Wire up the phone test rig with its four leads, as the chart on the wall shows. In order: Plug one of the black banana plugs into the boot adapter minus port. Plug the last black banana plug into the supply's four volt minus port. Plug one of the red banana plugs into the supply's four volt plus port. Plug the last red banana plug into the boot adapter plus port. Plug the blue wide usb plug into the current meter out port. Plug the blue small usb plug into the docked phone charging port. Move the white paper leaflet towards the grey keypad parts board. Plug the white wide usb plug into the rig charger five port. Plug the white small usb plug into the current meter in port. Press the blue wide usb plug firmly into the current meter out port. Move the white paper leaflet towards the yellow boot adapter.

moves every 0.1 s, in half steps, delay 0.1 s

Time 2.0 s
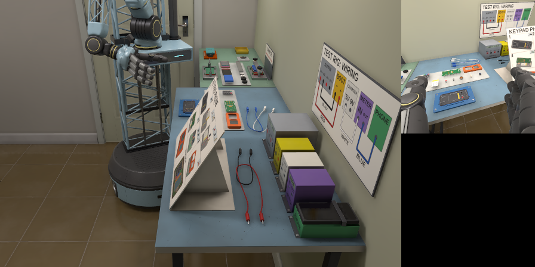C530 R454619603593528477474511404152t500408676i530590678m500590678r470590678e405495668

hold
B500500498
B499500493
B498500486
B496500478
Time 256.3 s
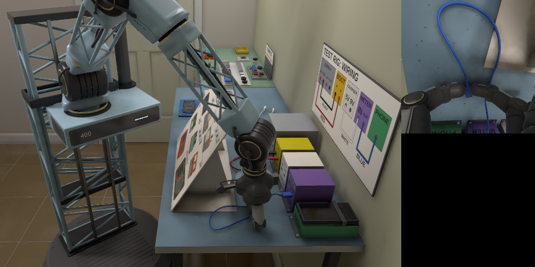C530 R537672430508599514489486598008t500483658i530623658m500514660r470625657e456519446

Rt500504498i500492506m500495498r500492506
Ri500492506m500494498r500492506
Ri500492505r500492506
Ri500492505r500492505
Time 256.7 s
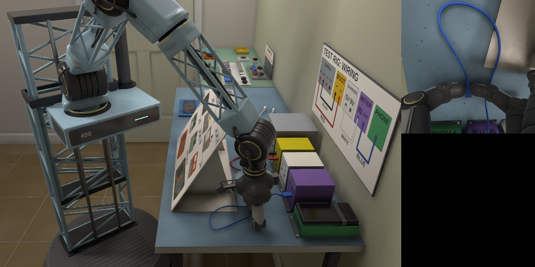C530 R537672430508599515489486598007t500484657i530612667m500514660r470614665e456519446

Rt500505497i500492505r500492505
Rt500505498i500492505r500492505
Ri500492505r500492505
Ri500492504r500492505
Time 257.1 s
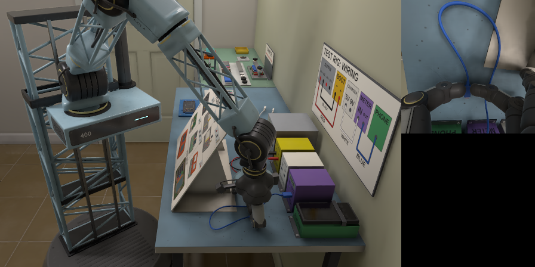C530 R537672429508599514489486598006t500484657i530603672m500513660r470605671e456519446

R502492502r500493503
R504482500
R506474499t500504498i500495502m500495498r500497501
R506470497t500503498i500499501m500496498
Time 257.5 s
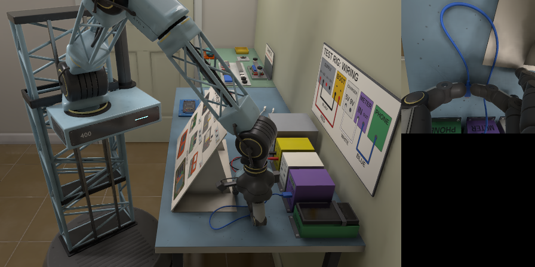C530 R538669430508599515489486598006t500485657i530597675m500514661r470596675e456519447

R513466492i500501500r500501500
R520460484i500502499
R529458475500502498500
R536460470
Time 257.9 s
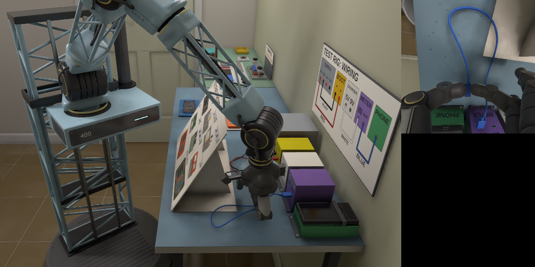C530 R541662427508599514489486598006t500485657i530597675m500514661r470597675e455517448

R542474467
R550490468i500501500r500501499
R550504474
R545508481
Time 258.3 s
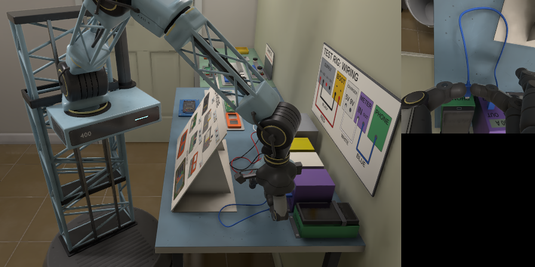C530 R550658421508599515489486598006t500485657i530598675m500514661r470598675e457519447

R535510492498500498500i500499500r500499500
R531510498
R518506500
R506504499
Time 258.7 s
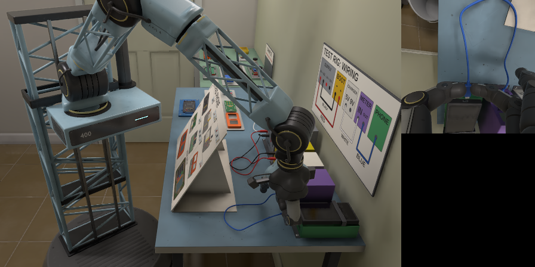C530 R557660419509599514489487599006t500485657i530597675m500514661r470597675e462525445

hold
hold
hold
R502498500498500502500
R504496498498500504500
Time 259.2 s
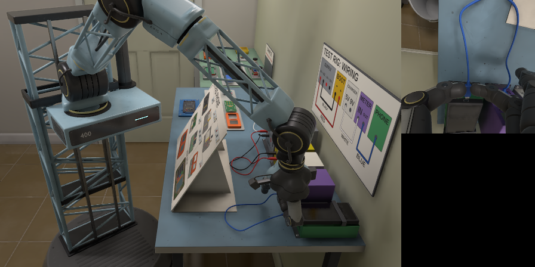C530 R557660419509599514489487599006t500485657i530597675m500514661r470597675e463525445

R506496499497498506500
R504498497497498506500
R504498498
R504500500
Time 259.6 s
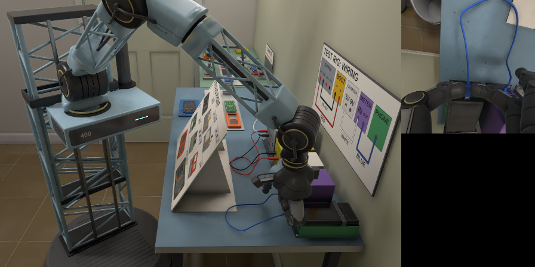C530 R558660419506599512489488599006t500485657i530597675m500514661r470597675e465526446

R504502500
R506502501
R506500501
R506498501
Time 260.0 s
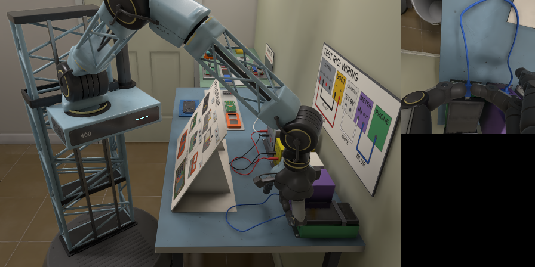C530 R558660419505599512489488599006t500485657i530597675m500514661r470597675e466526447

R506498501498498500500t500504497i500499501m500495498r500499501
Ri500498501m500494498
R506500501500498500500t500505497m500493497r500498501
R504500498i500498501
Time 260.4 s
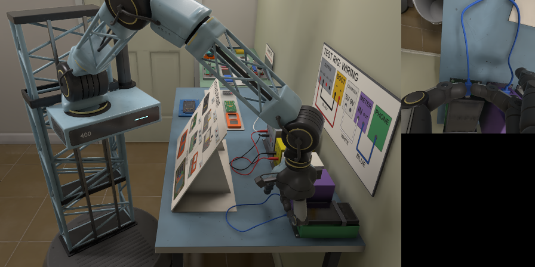C530 R559660419505599512488489599005t500485657i530597675m500514661r470597675e466526447

Rm500492496
Rt500502500m500493496r500498501
Rt500502501m500495497
hold
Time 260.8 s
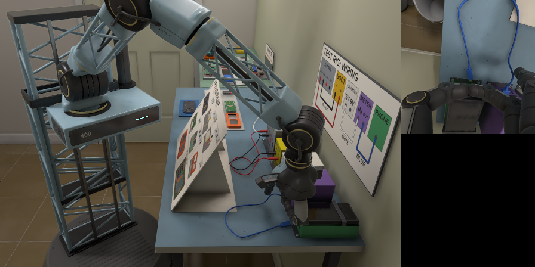C530 R560660418505599512486489598000t500489655i530595676m500508659r470596675e466527446

Rt500502500m500495497
Rt500502500
R500500502500498500500i500502499m500496498r500501500
R496502503500492500500t500499501i500514492m500500499r500510495
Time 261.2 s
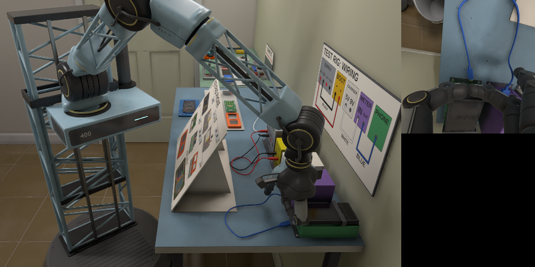C530 R560660418505599512486489598000t500489656i530595676m500508659r470596675e466527446

R489504505500486502500t500495502i500521488m500504501r500522487
R487504505500482502500t500494502i500522487m500506501r500521487
R487506505502480502500i500518487r500518487
R489510505502482500500r500511491e501506494
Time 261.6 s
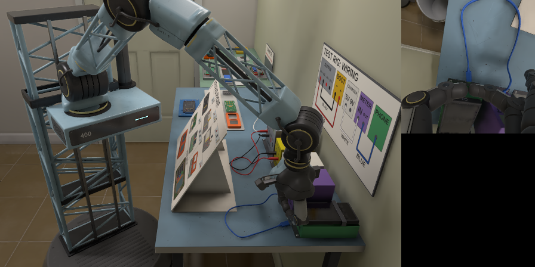C530 R558661419504599512479489597000t500487657i530610668m500510659r470610668e466527446

R494518501502484500500t500499500
R498526500500488500500i500505496
R500532496500492500500
R500532496500494498500i500503497
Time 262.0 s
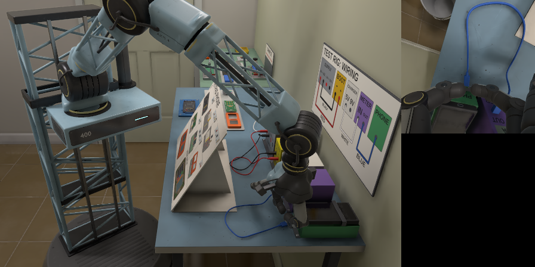C530 R557664420502599514467488593007t500484658i530622660m500514660r470624657e466529444

R500526496
R500520498
R502514498
R502510500
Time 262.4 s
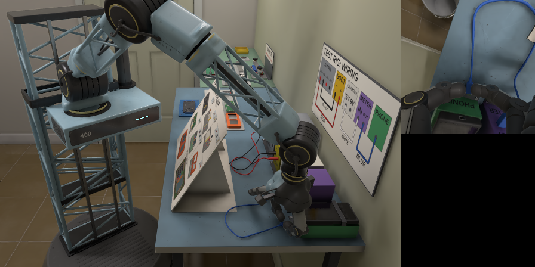C530 R557670419502599514464488592007t500484657i530625657m500514660r470625657e467533442

R498506502
R497504506
R495502507
R497502508
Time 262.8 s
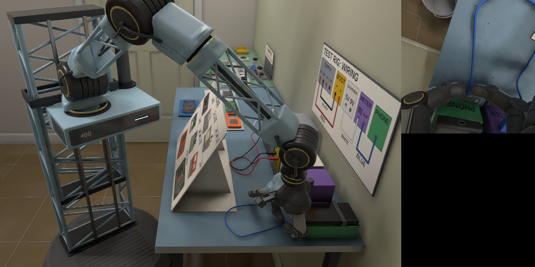C530 R557671420503599514464488593007t500484657i530625657m500514659r470625657e467533442

R497504508
R497506506
R498506504m500502502
hold
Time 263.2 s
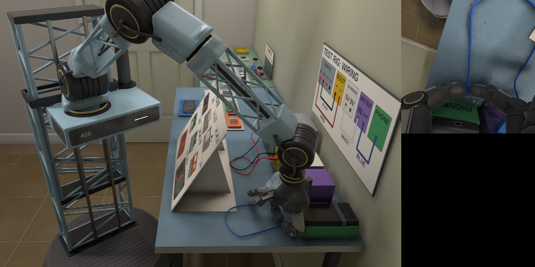C530 R556671421503599514464488593005t500484657i530625657m500512658r470625657e467533442

hold
Rm500504504
R498502502m500505504
R498500502502500502500m500505505
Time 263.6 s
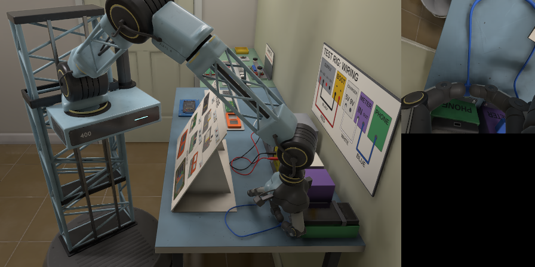C530 R556671421503599514464488593005t500484658i530625657m500512658r470625657e467533442

R500500500504500502500m500506505
R500504500
R500508498
R500506500m500498498
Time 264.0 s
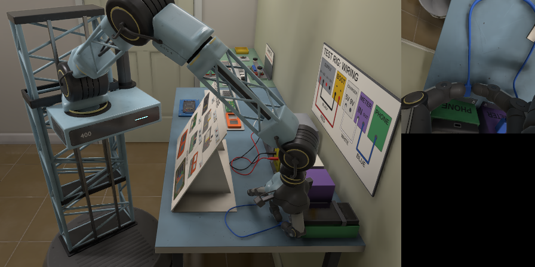C530 R556672421501599516464486592011t500484658i530625657m500518663r470625657e468534441

R502506498m500497497
hold
Rm500496498
R500502500t500501500i500497503m500494497r500497503
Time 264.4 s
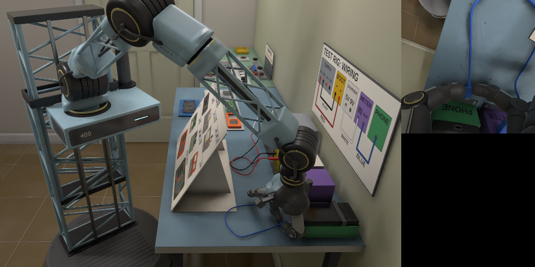C530 R556672421502599516464486592009t500484657i530625657m500516661r470625657e468534441

Rt500503499i500493506m500491496r500493506
hold
Rt500502500i500492506m500495498r500492506
Ri500492506r500492506
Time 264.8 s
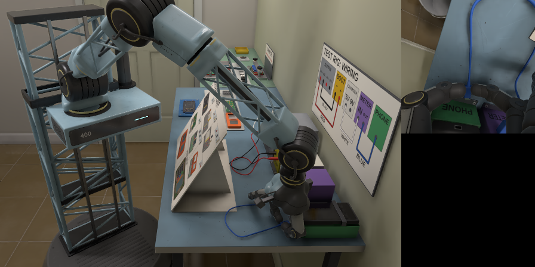C530 R556672421502599515464486592007t500484657i530619662m500515660r470619662e468534441

Ri500492506r500492506
Rt500502499i500492505r500493505
hold
Rm500494497r500498501
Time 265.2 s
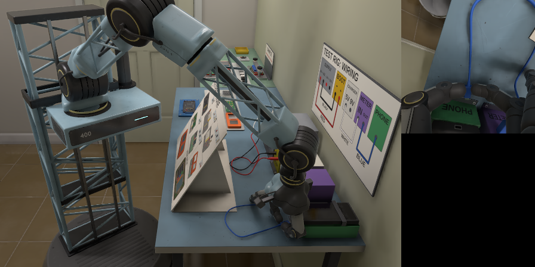C530 R556672421502599515464486592007t500484657i530609669m500515661r470610668e468534441

hold
Rr500498501
R500494500
R498486500
R498480500
R498478500498502500500i500499501m500494497r500498501
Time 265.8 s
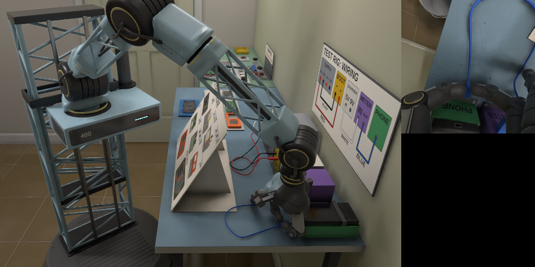C530 R556671421502599516464486592007t500484657i530607669m500514660r470608670e467533441

R498474500498508500500t500503499i500496502m500493497r500496502
R498470500496514500500t500504498i500493504m500493496r500494503
R500472496496516500500i500492504m500493496r500492504
R504476497496518500500t500505498i500493504r500492504
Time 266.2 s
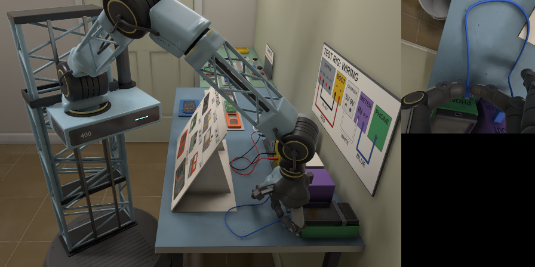C530 R556666421503599514469488594006t500484658i530604671m500513660r470604671e466530444

R505482495496518500500i500494503r500494503
R505486495496518500500
R505488495496516500500
R507492495498516500500t500505497i500498501r500498501
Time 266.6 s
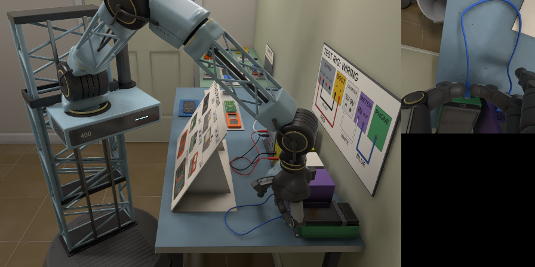C530 R557662420505599511481491598006t500484658i530597675m500513660r470597675e466526447

hold
hold
hold
R500498500496500500500
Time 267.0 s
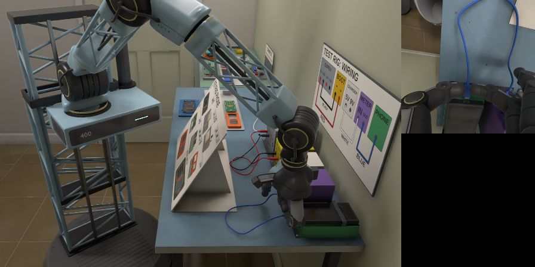C530 R558661419505599509488491599006t500484658i530595676m500513660r470596675e466525448

R500498500492500501500
R500498502490500501500
R500500502490502501500
R500500500490502501500
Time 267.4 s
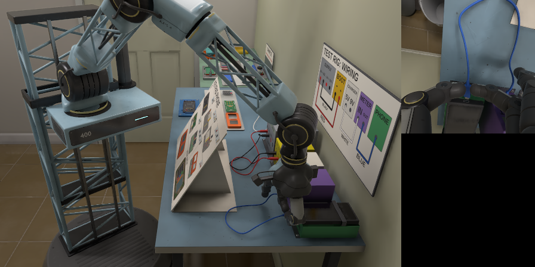C530 R558661419505600505488496599006t500484658i530595676m500513660r470597675e467524450

R500498500490500503500
R500498500490500503500
R500500500490500503500
R500498500488500501500
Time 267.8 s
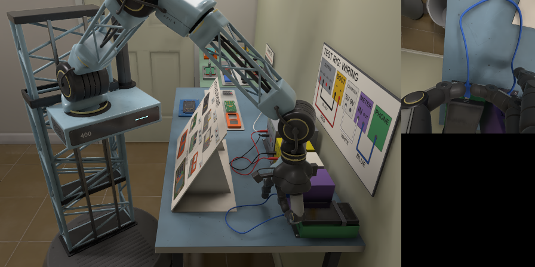C530 R558661419504600498488503599006t500484658i530595676m500513660r470598675e469522455

R500500500488500501500
R500498500490500501500
R500500500492502501500
R500502500490502501500
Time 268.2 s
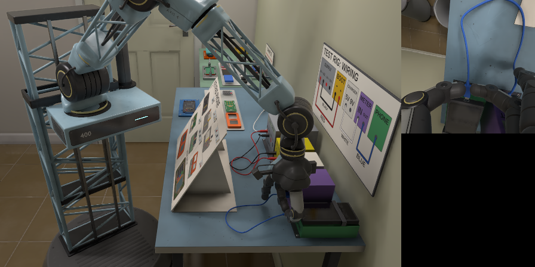C530 R558660419504600491488509599006t500484658i530595676m500513660r470598674e471519459

R500502500490502501500
R502500500490500501500
R502500498490500501500
R502500500490500499500
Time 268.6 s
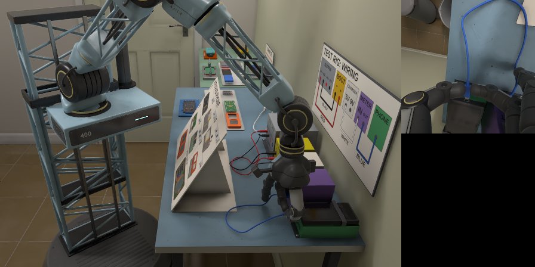C530 R558660419503599485488515598006t500484658i530595676m500513660r470599674e473518463

R502502500492502499500
R500502498494502501500
R500502498
hold
